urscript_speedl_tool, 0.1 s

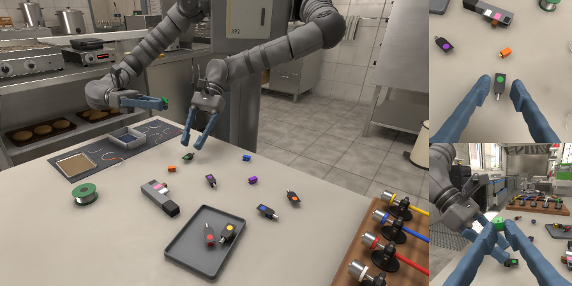R -163 259 732, 92 0 -40, -40 -17 -90, 10. L -73 365 685, -36 70 -61, -86 0 51, 32. Camera 415, 0 47 88, 100 1 0

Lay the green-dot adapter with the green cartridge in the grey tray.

speedl(in_tool([0.000, 0.000, 0.000, 0.00, 0.00, 0.00]), a=5) # right
rq_move(254) # right
speedl(in_tool([-0.043, -0.008, 0.085, 0.00, 0.00, 0.00]), a=5) # left
rq_move(190) # left
